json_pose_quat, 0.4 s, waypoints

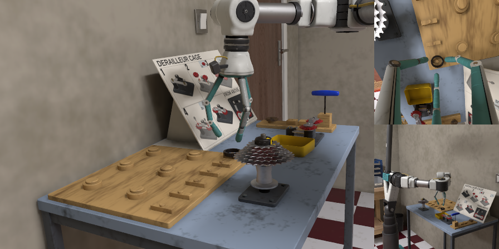R 483 -228 80, 8 2 -100, 75 -66 5, 52, tips 0 -32 199, 28 16 199, -28 16 199. Camera 110 588 322, 51 -83 -23, -86 -51 -7
{"arm": {"position": [0.483, -0.228, 0.080], "rotation": [0.010, 0.909, 0.415, 0.042], "gripper": 0.052, "thumb": [0.000, -0.032, 0.199], "index": [0.028, 0.016, 0.199], "middle": [-0.028, 0.016, 0.199]}}

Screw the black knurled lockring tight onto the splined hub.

{"arm": {"position": [0.489, -0.235, 0.056], "rotation": [0.002, 0.865, 0.502, 0.000], "thumb": [0.000, -0.033, 0.199], "middle": [-0.029, 0.017, 0.200]}}
